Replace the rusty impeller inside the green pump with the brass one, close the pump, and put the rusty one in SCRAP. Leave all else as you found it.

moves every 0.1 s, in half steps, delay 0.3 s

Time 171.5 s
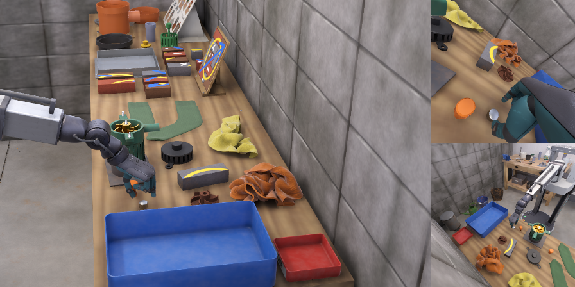C527 R449734626500600501600500506022t515520622i516580623m506536587r492531578l482532570e397678617

R504526498t500499500i500503500m500501500r500500499l500501500
R501524498i500503500
R500522497t499496501i499502500m500501501
R501518498t500497501i500499500
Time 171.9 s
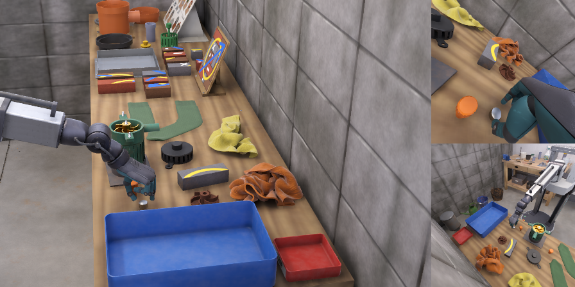C527 R449738627500600501600500506014t516525621i516572623m506536586r492531577l482532570e398681617

R501510498
Rt500499500
hold
hold
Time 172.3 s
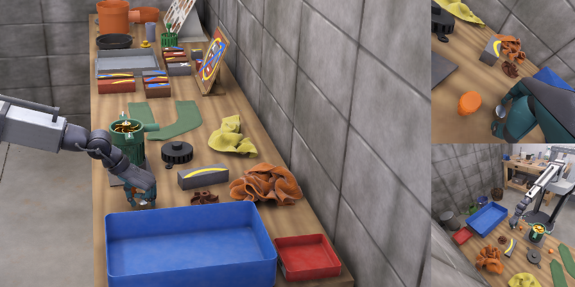C527 R449742627500600501600500506022t515519622i515576623m506537586r492531578l481532570e398685617

Rt500503500i500493500
R501500498499500502500t500506500i500490499
Rt500509500i500491499
Rt500511500i500494499
Rt500510500i500499500
Rt500504500i500497500
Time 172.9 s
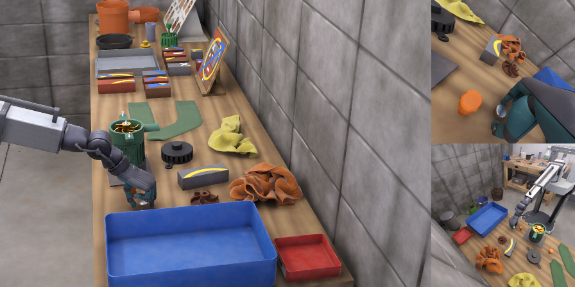C527 R449742627500600500600500506017t515522622i515570623m506537586r492531578l481532570e398685617

Rt500502499i500499500l501500500
Rt501508496i502490498m500498497r500499497l501499497
Rt502516494i503483496m500498496r500499496l502499496
Rt502517493i503483495m500498496r500499496
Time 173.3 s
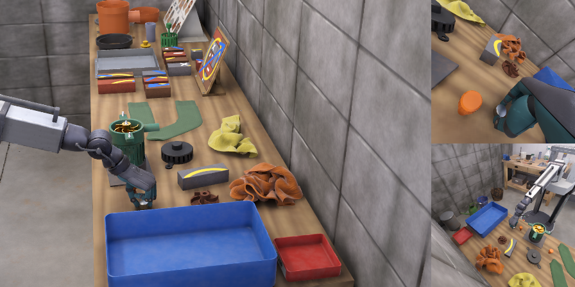C527 R449742627499600500600501506007t515530623i515567623m506537586r492531578l481532570e398685618

R500496500t502518493i502483495m500498496r500499496l502500496
R500482503501492498500t502518494m500498496r500499496l502500496
R499464504501482498500m501499496r500499496l501499496
R497450510500474500500m501499496r500499496l501499496
